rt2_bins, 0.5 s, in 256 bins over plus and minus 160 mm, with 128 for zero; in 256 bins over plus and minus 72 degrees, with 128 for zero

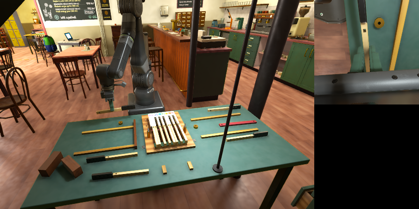R 272 -211 845, 0 0 -100, 100 9 0, 9. Base. Camera 1131 -67 1323, -86 13 -49, 16 99 -3

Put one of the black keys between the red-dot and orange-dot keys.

0 180 215 140 126 128 179 254 128 128 128
